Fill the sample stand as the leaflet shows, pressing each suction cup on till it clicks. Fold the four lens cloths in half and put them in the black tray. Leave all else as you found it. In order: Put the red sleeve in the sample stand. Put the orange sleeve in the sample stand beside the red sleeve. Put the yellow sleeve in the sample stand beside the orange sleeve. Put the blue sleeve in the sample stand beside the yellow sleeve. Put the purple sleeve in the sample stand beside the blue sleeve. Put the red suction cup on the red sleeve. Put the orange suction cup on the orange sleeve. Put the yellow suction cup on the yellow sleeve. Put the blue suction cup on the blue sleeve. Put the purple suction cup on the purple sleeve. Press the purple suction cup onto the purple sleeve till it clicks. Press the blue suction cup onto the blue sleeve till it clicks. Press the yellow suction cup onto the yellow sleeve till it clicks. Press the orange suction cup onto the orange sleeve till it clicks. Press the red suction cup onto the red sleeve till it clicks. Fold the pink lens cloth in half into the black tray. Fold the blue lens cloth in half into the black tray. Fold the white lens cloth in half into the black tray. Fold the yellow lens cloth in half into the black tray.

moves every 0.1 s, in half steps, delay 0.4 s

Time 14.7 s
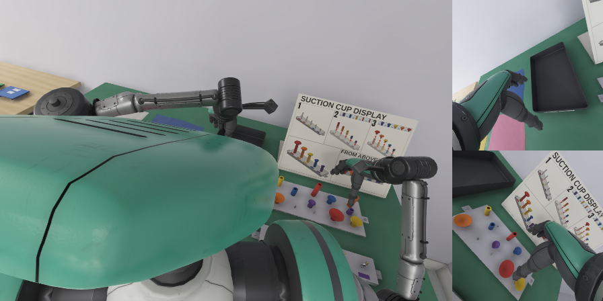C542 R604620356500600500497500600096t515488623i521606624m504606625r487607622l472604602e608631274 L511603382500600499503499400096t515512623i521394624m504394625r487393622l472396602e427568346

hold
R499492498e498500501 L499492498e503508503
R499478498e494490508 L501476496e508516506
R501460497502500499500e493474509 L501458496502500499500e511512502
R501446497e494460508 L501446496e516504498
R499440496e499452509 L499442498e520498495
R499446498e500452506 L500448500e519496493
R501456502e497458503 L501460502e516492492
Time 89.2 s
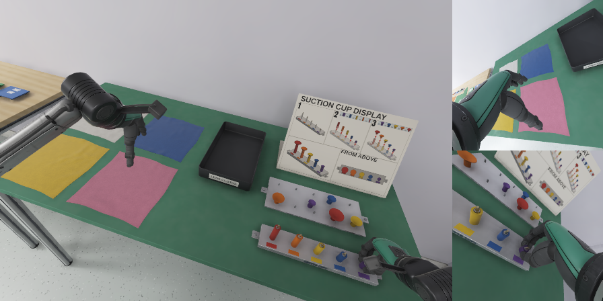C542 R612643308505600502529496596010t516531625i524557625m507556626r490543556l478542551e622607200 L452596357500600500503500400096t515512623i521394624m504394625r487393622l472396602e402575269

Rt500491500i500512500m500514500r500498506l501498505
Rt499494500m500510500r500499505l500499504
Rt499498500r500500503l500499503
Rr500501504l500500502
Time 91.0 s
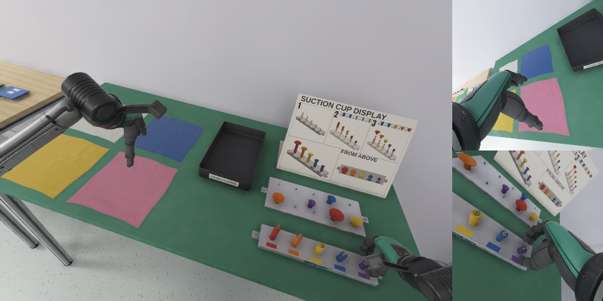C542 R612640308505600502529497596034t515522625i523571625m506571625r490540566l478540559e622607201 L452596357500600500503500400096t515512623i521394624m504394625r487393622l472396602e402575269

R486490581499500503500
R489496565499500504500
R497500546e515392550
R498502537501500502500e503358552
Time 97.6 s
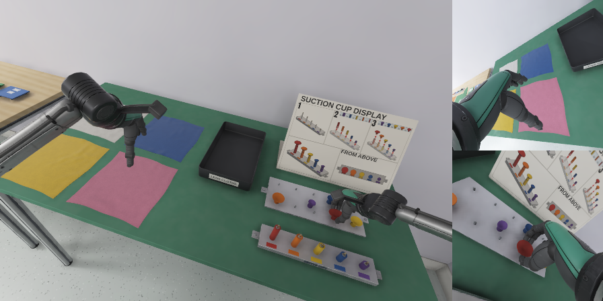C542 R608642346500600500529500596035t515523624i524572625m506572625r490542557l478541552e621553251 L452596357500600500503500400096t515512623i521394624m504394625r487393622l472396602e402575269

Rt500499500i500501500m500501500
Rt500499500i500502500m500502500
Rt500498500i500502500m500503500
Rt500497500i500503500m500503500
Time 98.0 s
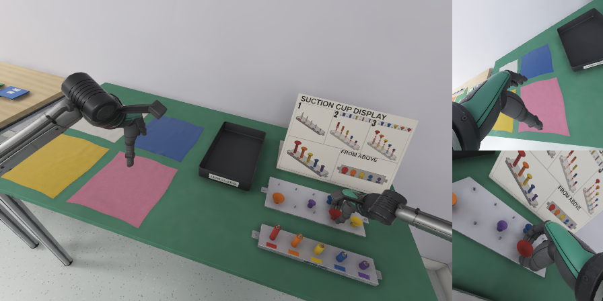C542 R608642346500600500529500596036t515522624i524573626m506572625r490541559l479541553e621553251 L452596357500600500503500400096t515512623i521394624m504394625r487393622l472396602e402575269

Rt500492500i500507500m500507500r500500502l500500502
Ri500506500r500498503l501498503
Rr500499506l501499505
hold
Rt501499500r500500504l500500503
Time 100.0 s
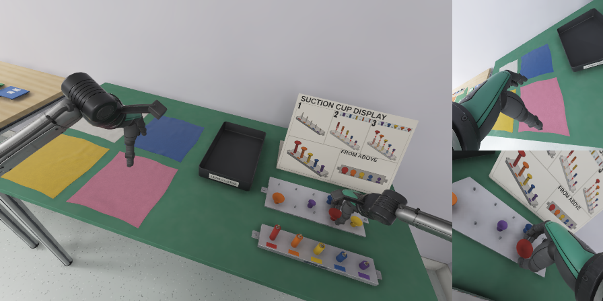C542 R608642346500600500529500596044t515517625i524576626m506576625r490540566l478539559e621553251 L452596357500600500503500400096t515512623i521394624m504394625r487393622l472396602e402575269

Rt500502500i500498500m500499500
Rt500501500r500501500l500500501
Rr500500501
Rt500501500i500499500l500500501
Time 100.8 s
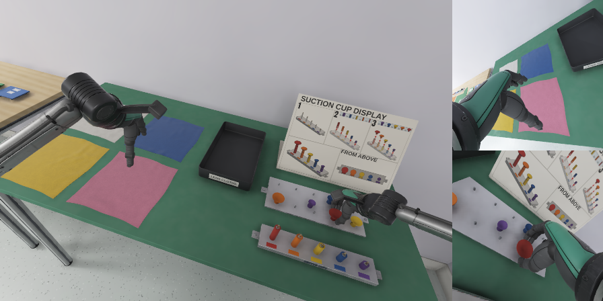C542 R608642346500600500529500596042t515518624i524575625m506574625r490541562l479540557e621553251 L452596357500600500503500400096t515512623i521394624m504394625r487393622l472396602e402575269

Rt500497500i500503500m500503500
Rt500495500i500506500m500506500r500500502l500500502
Rl501499502
Rr500500502l501499503
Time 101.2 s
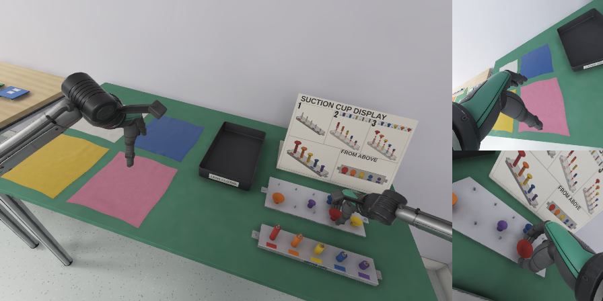C542 R608642346500600500529500596045t515517624i524576625m506576625r490541561l478540556e621553251 L452596357500600500503500400096t515512623i521394624m504394625r487393622l472396602e402575269

Rr500500502l500500502
Rr500500502l500500502
Rr500500502
hold
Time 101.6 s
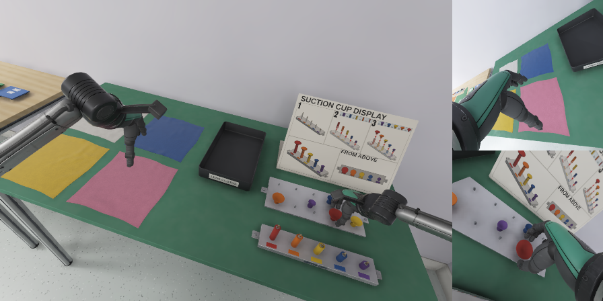C542 R608642346500600500529500596056t515512624i524582625m506582625r490541563l479539558e621553251 L452596357500600500503500400096t515512623i521394624m504394625r487393622l472396602e402575269

hold
R500500500500502500500t500499500m500501500
R500500500502506499500
R500500500502514499500
R500500500500522500500
R500500500500528500500
R500500500500532500500
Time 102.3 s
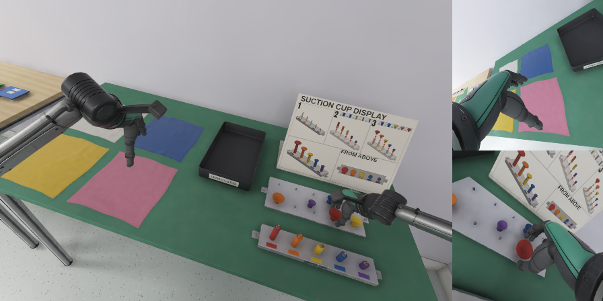C542 R608643346500600500530500595057t515511624i524583625m506583625r490541566l479539560e621553251 L452596357500600500503500400096t515512623i521394624m504394625r487393622l472396602e402575269

R500498500500532500500
R499498498500532500500
R499500498500532500500
R500502500500532500500
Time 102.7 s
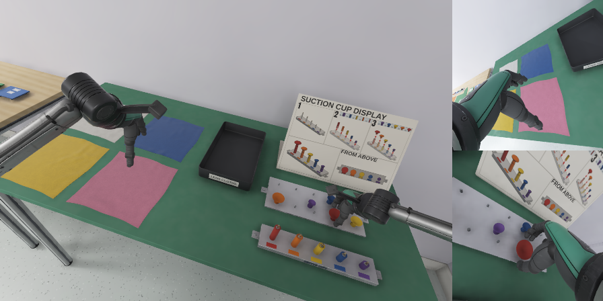C542 R608643346500600500545500589058t515510624i524583625m506583625r490541566l479539560e620553253 L452596357500600500503500400096t515512623i521394624m504394625r487393622l472396602e402575269

R500502500500530500500
R502504499500526500500
R500506500500520500500
R499508498500516500500
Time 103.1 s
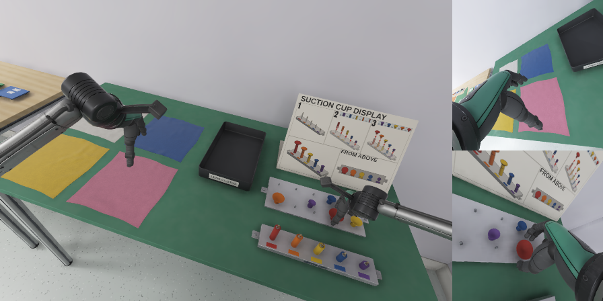C542 R608643346500600501564499576058t515510624i524583625m506583625r490541566l479539560e617552256 L452596357500600500503500400096t515512623i521394624m504394625r487393622l472396602e402575269

R500510500500512500500
R500510500500510500500
R500510500498508501500
R500506500500506500500
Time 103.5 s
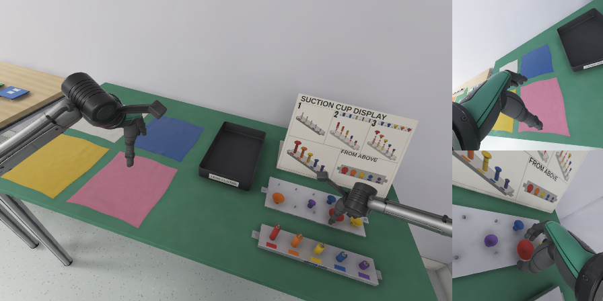C542 R608644346500600501577500564058t515510624i524583625m506583625r490541566l479539560e614551260 L452596357500600500503500400096t515512623i521394624m504394625r487393622l472396602e402575269

R500502500500504500500
hold
hold
hold
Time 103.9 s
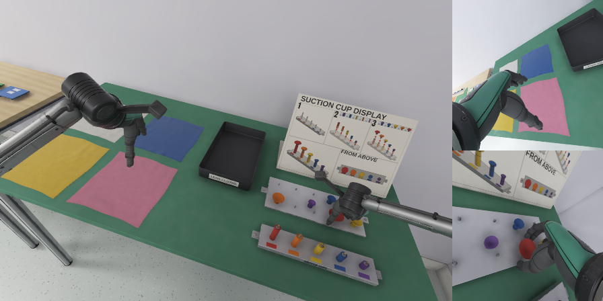C542 R608646346500600500581500559058t515510624i524583625m506583625r490541566l479539560e612552263 L452596357500600500503500400096t515512623i521394624m504394625r487393622l472396602e402575269

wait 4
Rt500505500i500495500m500495500
hold
Rt500505500i500495500m500495500
Rt500504500i500495500m500495500
Rt500504500i500495500m500495500
Rt500504500i500495500m500495500
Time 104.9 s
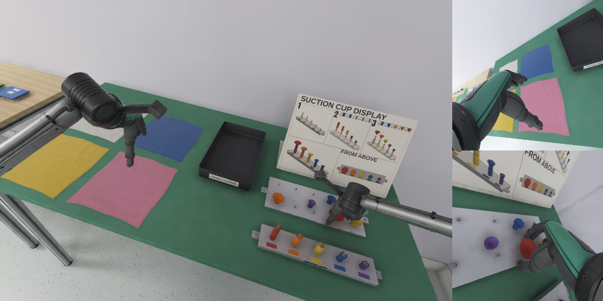C542 R608646346500600501582500558056t515511624i524582625m506582625r490541566l479539560e612552263 L452596357500600500503500400096t515512623i521394624m504394625r487393622l472396602e402575269

Rt500504500i500495500m500495500
Rt500504500i500495500m500495500
Rt500504500i500495500m500495500
Rt500505500i500495500m500495500
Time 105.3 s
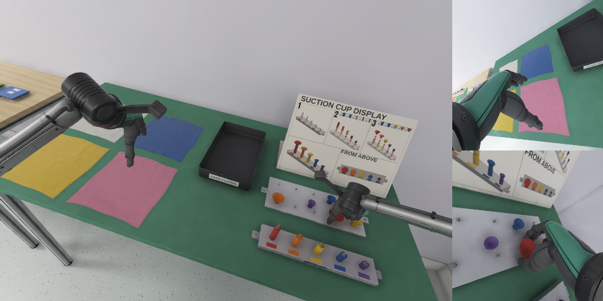C542 R608646346500600501582500558042t515517624i524574625m506575625r490541566l479539560e612552263 L452596357500600500503500400096t515512623i521394624m504394625r487393622l472396602e402575269

Rt500505500i500495500m500495500
Rt500500499i500499500m500495500
Rt500499500m500495500
Rm500495500
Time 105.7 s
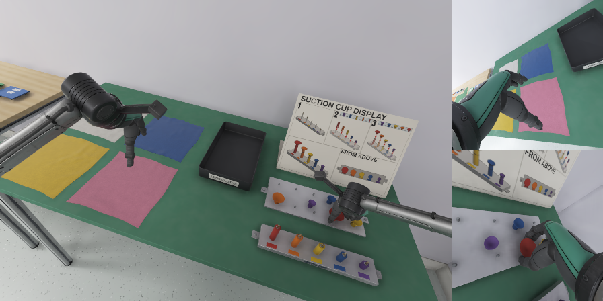C542 R608646346500600501582500558031t515522625i524568625m506569625r490541566l479539560e612552263 L452596357500600500503500400096t515512623i521394624m504394625r487393622l472396602e402575269

Rm500495500
Rm500495500
Rm500495500
Rt501509498i499496499m500497498
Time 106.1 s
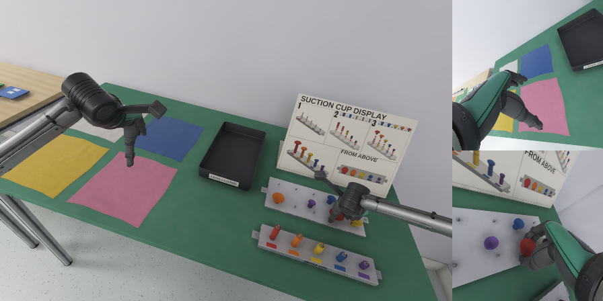C542 R608646346500600501582500558026t515523624i524567626m506562625r490541566l479539560e612552263 L452596357500600500503500400096t515512623i521394624m504394625r487393622l472396602e402575269

Rt502520495i499491497m500494496r500500497l500500498
Rt502528491i498487496m499490494l501500497
Rt501521494i499489497r500500497
Rt501515496r500500497l501501497
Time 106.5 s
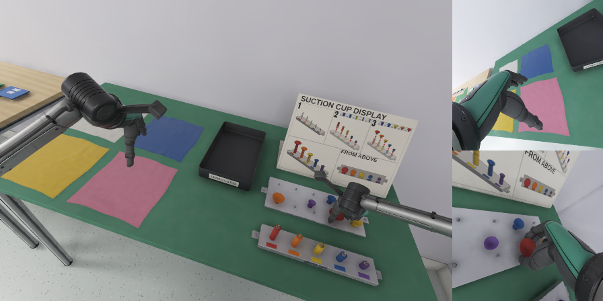C542 R608646346500600501582500558025t515522625i524566626m506557626r490541566l479539560e612552263 L452596357500600500503500400096t515512623i521394624m504394625r487393622l472396602e402575269

hold
Rr500500497l500500498
Rr500500497l500500498
hold
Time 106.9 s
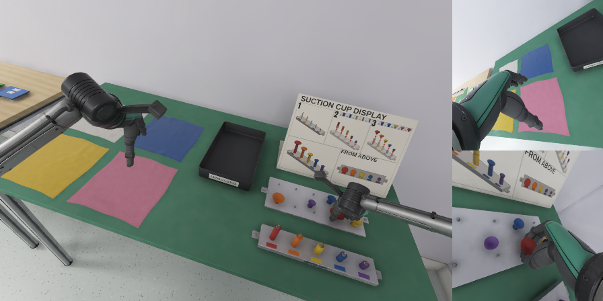C542 R608646346500600501582500558013t515532622i523563624m505556624r490541563l479539557e612552263 L452596357500600500503500400096t515512623i521394624m504394625r487393622l472396602e402575269

Rt501514497i498491498m500491496r499501497l500501498
Rt501520494i498489497m500488495l500501498
Rt501521493i498488496m500488494
Rt502523492i498486495m500487493r500501499l500501499
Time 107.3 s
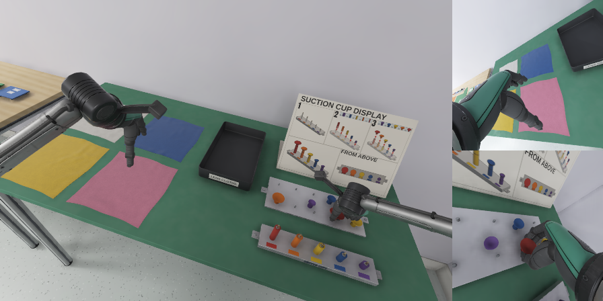C542 R608646346500600501582500558010t515532622i524561624m505554624r491540559l479540554e612552263 L452596357500600500503500400096t515512623i521394624m504394625r487393622l472396602e402575269

Rm499486493r500502499
hold
hold
Ri498485495m503489494
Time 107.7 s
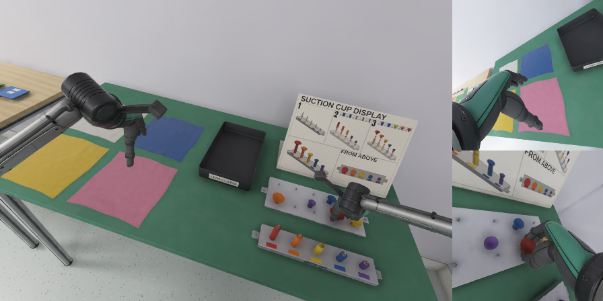C542 R608646346500600501582500558010t515532623i523561625m506554624r490541557l478541552e612552263 L452596357500600500503500400096t515512623i521394624m504394625r487393622l472396602e402575269

Rt502524492i498484495
hold
Rt501513496i498491497m501494497
Rt500501500i499499500m500499500
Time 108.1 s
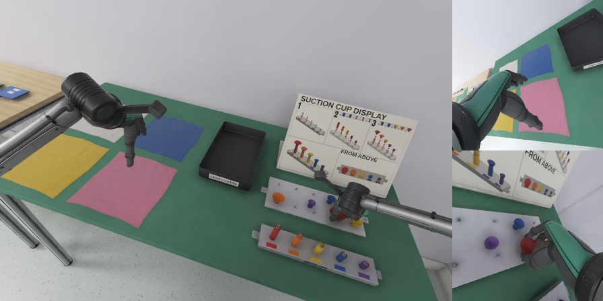C542 R608646346500600501582500558010t515532623i524562625m501551623r490543556l478542551e612552263 L452596357500600500503500400096t515512623i521394624m504394625r487393622l472396602e402575269

Rt500501500i499500500m499500500
Rt501501500i499500500m499501500
Rt501501499i499500499m499502499
Rt500500499i499501499m499503499
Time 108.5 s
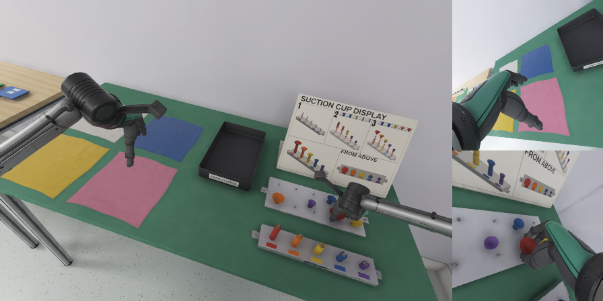C542 R608646346500600501582500558013t514530623i525564625m503552624r490543556l478542551e612552263 L452596357500600500503500400096t515512623i521394624m504394625r487393622l472396602e402575269

Rt500493500i499508500m500518501r500499502l500500503
Rt500485500i500516500m502525501r500498506l500499504
Rt501482501i499516500m502523501r500499504l501497504
Rt500490501i500508500m503512501r500497504l501498504
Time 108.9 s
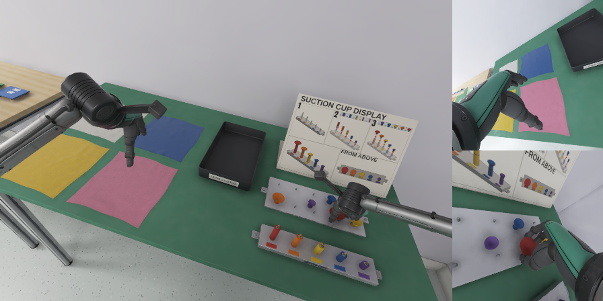C542 R608646346500600501582500558019t515526624i525566625m502554624r490543556l478542551e612552263 L452596357500600500503500400096t515512623i521394624m504394625r487393622l472396602e402575269

Rt500498501m503505501r500498504l501499504
hold
hold
Rm501500500r500501501l500500501
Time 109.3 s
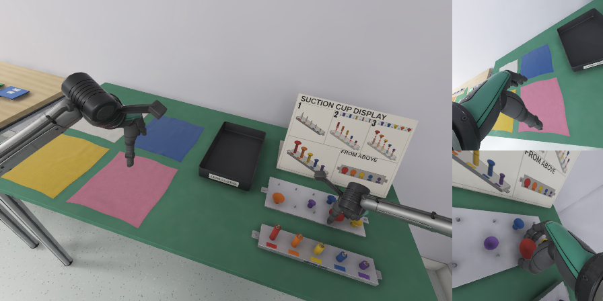C542 R608646346500600501582500558052t515513624i524581625m503578625r490541561l478540555e612552263 L452596357500600500503500400096t515512623i521394624m504394625r487393622l472396602e402575269

Rr500501501
Rr500501501
hold
Rr500500501
hold
R500498500499500498500
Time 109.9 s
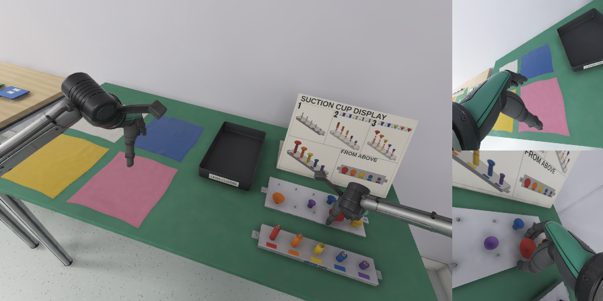C542 R608646346500600501582500558057t515511625i524583625m506583626r490540565l478539560e612552263 L452596357500600500503500400096t515512623i521394624m504394625r487393622l472396602e402575269

R500496500497500497500
R500494500492500494500
R498490501487500492500
R496486501483500489500
R497486503483500489500
R497488503486500490500
R498490501491500493500
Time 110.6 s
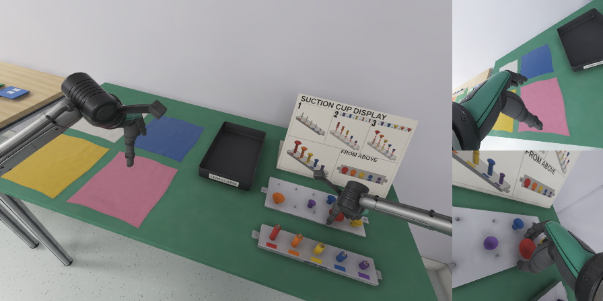C542 R608645346502600498582500558057t515511625i524583625m506583626r490540566l478539560e611552264 L452596357500600500503500400096t515512623i521394624m504394625r487393622l472396602e402575269

R500494500494500496500
hold
hold
hold
